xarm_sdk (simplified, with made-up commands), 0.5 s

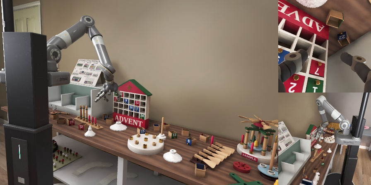R 429 -271 218, 50 9 -86, -27 96 -5, 63, tips 0 -45 176, 30 125 157, 0 42 178, -30 125 156. Base. Camera -848 -867 517, 95 28 -16, 29 -96 5
arm.set_servo_cartesian([428.7, -270.6, 217.6, -176.7, 30.2, -162.9])
arm.set_gripper_position(352)
arm.move_thumb(0.0, -44.9, 176.3)
arm.move_index(30.3, 124.8, 157.0)
arm.move_middle(0.0, 41.5, 177.9)
arm.move_ring(-30.3, 125.2, 156.4)
base.move(0.0, 0.0, 0.0)

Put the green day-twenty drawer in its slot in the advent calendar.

arm.set_servo_cartesian([403.4, -206.5, 218.0, -178.6, 31.0, -142.2])
arm.set_gripper_position(353)
arm.move_thumb(0.0, -44.4, 176.3)
arm.move_index(30.3, 124.3, 157.1)
arm.move_middle(0.0, 41.3, 178.0)
arm.move_ring(-30.3, 125.4, 156.5)
base.move(-0.1, 0.0, 0.0)
